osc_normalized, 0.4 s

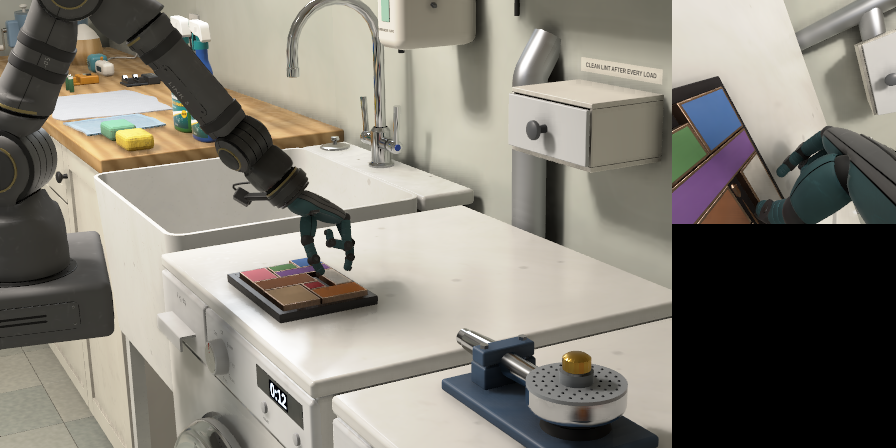R 491 -95 887, 6 -37 -93, 99 17 0, 19, tips 13 17 105, 13 59 105, 5 38 53. Base. Camera 127 -1579 1373, 23 93 -27, 97 -25 -4

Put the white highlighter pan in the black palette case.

[0.002, 0.003, 0.006, 0.000, 0.000, 0.000, 0.55, -0.001, 0.011, 0.000, 0.000, 0.000, 0.000, 0.000, 0.002, 0.029, 0.000, 0.000, 0.000]
